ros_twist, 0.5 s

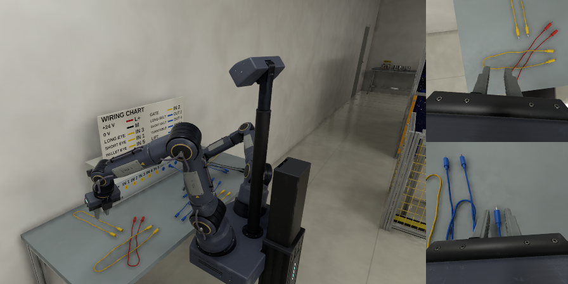R 493 -173 45, -1 71 -71, 100 1 0, 26. L 408 407 253, 37 -7 -93, -21 -98 0, 26. Base. Camera -421 873 890, 53 -76 -37, -81 -58 2

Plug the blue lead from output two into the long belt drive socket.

right_twist: {linear: {x: -0.001, y: 0.003, z: -0.049}, angular: {x: 0.00, y: 0.00, z: 0.07}}
right_gripper: {position: 0.026}
left_twist: {linear: {x: 0.000, y: 0.000, z: 0.000}, angular: {x: 0.00, y: 0.00, z: 0.00}}
left_gripper: {position: 0.026}
cmd_vel: {linear: {x: 0.000, y: 0.000}, angular: {z: 0.000}}
